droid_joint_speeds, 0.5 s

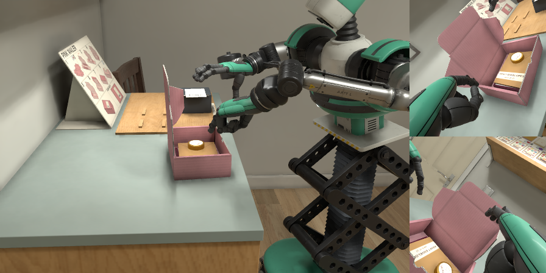R joints 83 35 -70 135 14 -90 71, 495 7 1020, 56 12 -82, 80 18 57, 96, tips 15 -36 106, 21 130 107, 4 131 108, -12 131 105, -31 125 83. L joints 103 75 -82 100 114 -56 -28, 552 266 987, 11 -15 -98, -65 74 -18, 0, tips 32 -78 95, 29 -110 121, 6 -40 64, -10 -38 58, -22 -38 55. Torso joints 185. Base. Camera 882 1095 1347, -28 -89 -36, -95 30 1

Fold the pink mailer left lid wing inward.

[0.00, -0.51, -0.43, -0.81, -0.87, 0.14, 0.38, 0.00, 0.000, 0.000, 0.000, 0.000, 0.000, 0.000, 0.000, 0.000, 0.000, 0.000, 0.000, 0.000, 0.000, 0.000, 0.000, -0.21, -0.58, 0.13, -1.23, 0.68, -0.31, -1.15, 1.00, 0.000, 0.000, 0.000, 0.000, 0.000, 0.000, 0.000, 0.000, 0.000, 0.000, 0.000, 0.000, 0.000, 0.000, 0.000, 0.000, 0.000, 0.000, 0.000]
